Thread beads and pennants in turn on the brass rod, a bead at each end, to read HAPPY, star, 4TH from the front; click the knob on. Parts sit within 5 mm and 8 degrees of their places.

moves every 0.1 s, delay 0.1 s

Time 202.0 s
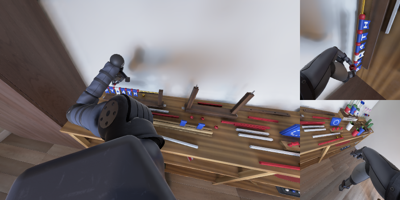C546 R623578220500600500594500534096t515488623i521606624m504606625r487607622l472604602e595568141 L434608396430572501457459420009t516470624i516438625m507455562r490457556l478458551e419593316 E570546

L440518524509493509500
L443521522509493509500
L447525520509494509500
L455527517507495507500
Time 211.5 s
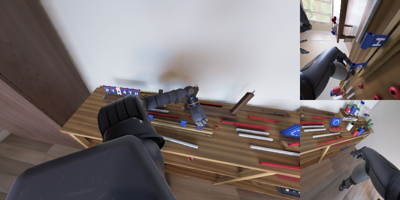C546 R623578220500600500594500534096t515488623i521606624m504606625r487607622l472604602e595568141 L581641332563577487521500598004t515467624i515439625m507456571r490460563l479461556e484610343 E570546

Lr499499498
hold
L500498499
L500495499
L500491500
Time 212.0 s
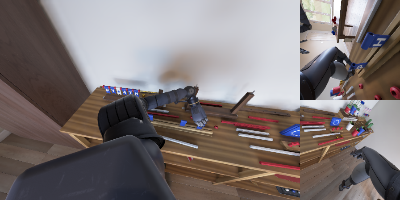C546 R623578220500600500594500534096t515488623i521606624m504606625r487607622l472604602e595568141 L581640332563577487521500598004t515467624i515439625m507456569r490459561l479460555e484610344 E570546

L499487501500499500500
L496483503499497500500
L492479504499496500500
L485476507500492500500
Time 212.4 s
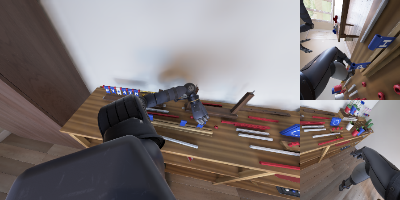C546 R623578220500600500594500534096t515488623i521606624m504606625r487607622l472604602e594568141 L579633333563577489517500599004t515467624i515439625m507456569r490459561l479460555e481608346 E570546

L480474511500488500500
L473474514499485500500
L467475517499482500500t501495499m500500499l500500499
L460477520500478501500i501505499m500500498r500499499
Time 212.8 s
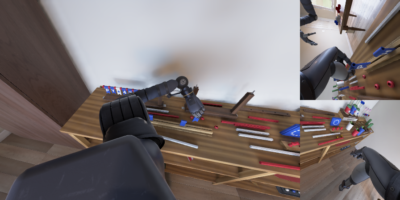C546 R623578220500600500594500534096t515488623i521606624m504606625r487607622l472604602e594568141 L568622340564577503494501600004t515466624i515439625m507456569r490459561l479460555e465602347 E570546

L455480522500475501500e448498479
L451484523500473501500t501494498i501507498m500500498r500499498l501500499e452508467
L448488524500472502500
L446491524500472502500l500500499
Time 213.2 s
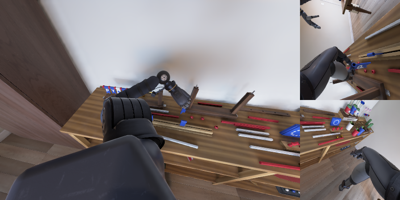C546 R624578220500600500594500534096t515488623i521606624m504606625r487607622l472604602e595568141 L549615349558578524460501592004t515466624i516440625m507456567r490458559l479460554e448603339 E570546

L445494523500471501500
L443496522500471502500
L441497521500472502500
L441499520500473502500
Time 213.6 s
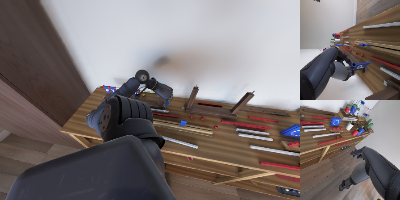C546 R624578220500600500594500534096t515488623i521606624m504606625r487607622l472604602e595568141 L520611362539579548422500563004t515466624i516440625m507456566r490458559l478460553e429607314 E570546

L441500519500473502500
L440501518500474502500
L440502517500474502500
L439502516500474502500
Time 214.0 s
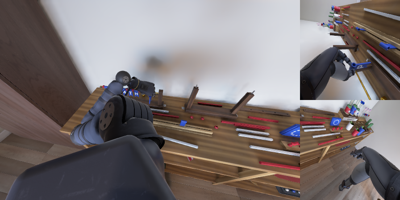C546 R623578220500600500594500534096t515488623i521606624m504606625r487607622l472604602e595568141 L493611370515579559404498527004t515466624i516440625m507456566r490458559l478460553e423608296 E570546

L439502515499475502500
L440502514499475502500
L440502515500475502500
L440502516500475502500e500500486
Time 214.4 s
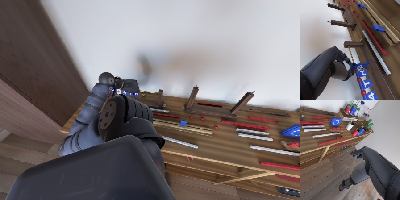C546 R623578220500600500594500534096t515488623i521606624m504606625r487607622l472604602e595568141 L469611376493580560400496494004t515466624i516440625m507456566r490458559l478460553e421607286 E570546

L440501517500475502500e500500492
L440501518500474501500e499499497
L441501520500474501500e498498503
L442501523501475502500e498498509
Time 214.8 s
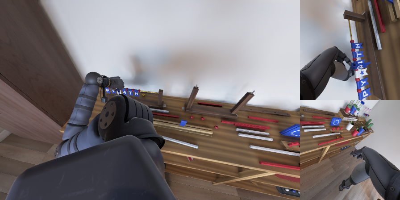C546 R623578220500600500594500534096t515488623i521606624m504606625r487607622l472604602e594568141 L441612384470580552410494456004t515466624i516440625m507456566r490458559l478460553e420606282 E570546

L443501525501475502500e499498514
L444502527502474501500
L446505529502474501500
L449509531503474501500
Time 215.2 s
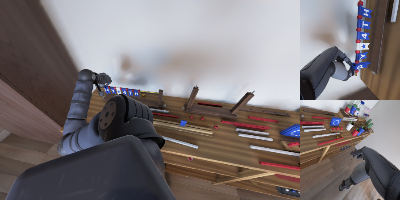C546 R623578220500600500594500534096t515488623i521606624m504606625r487607622l472604602e595568141 L412613396449578536437494422004t515466624i516440625m507456566r490458559l478460553e420605291 E570546

L454513532503475501500
L462517530503478501500
L470519528503481501500
L478519523502485500500
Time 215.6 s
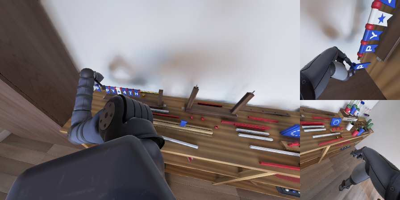C546 R623578220500600500594500534096t515488623i521606624m504606625r487607622l472604602e595568140 L393619408439577519468498405004t515466624i516440625m507456566r490458559l478460553e423606303 E570546

L485518519502488500500
L492517514502491501500
L498515510501495501500
L501509505500498500500
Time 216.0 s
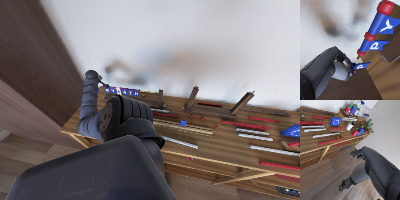C546 R623578220500600500594500534096t515488623i521606624m504606625r487607622l472604602e595568141 L388626414437577512481500402004t515466624i516440625m507456566r490458559l478460553e427607310 E570546

hold
hold
L501500500
L502500500
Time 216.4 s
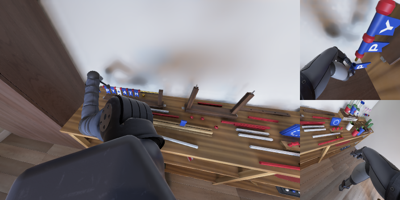C546 R623578220500600500594500534096t515488623i521606624m504606625r487607622l472604602e595568141 L388627415437577512482500402004t515466624i516440625m507456566r490458559l478460553e427607311 E570546

L506499499
L510498498500500501500
L512499497
L511500497
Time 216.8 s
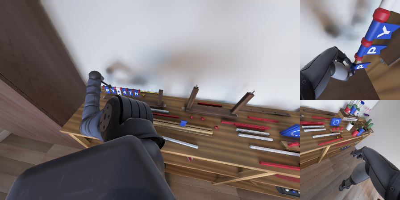C546 R623578220500600500594500534096t515488623i521606624m504606625r487607622l472604602e595568141 L392627414436576512482500402004t515466624i516440625m507456566r490458559l478460553e428609310 E570546

L510500498
L511500499
L515500498
L519500496
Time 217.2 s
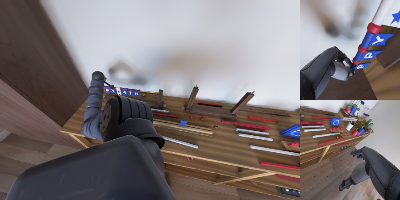C546 R623578220500600500594500534096t515488623i521606624m504606625r487607622l472604602e595568141 L398627413436576512482500402004t515466624i516440625m507456566r490458559l478460553e430611309 E570546

L524499495
L525500495
L520500496
L514500498
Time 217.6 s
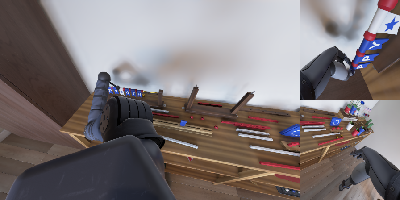C546 R623578220500600500594500534096t515488623i521606624m504606625r487607622l472604602e594568141 L407627411436576512482500402004t515466624i516440625m507456566r490458559l478460553e433614307 E570546

L507500499
hold
hold
L500499500t501495499i501505499m500500499
